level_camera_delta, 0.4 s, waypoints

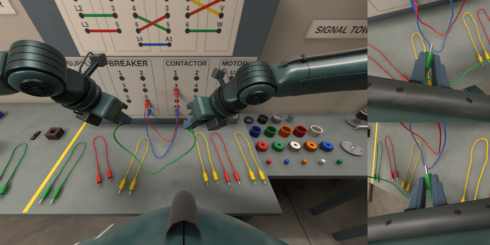R 19 302 304, -52 80 30, 82 37 43, 12. L -164 275 302, 22 87 45, 89 2 -47, 12. Base. Head 0 44. Camera 492, 0 69 72, 100 0 0

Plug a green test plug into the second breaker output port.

R500526573489544538488 L507490572500455499488 B500500500
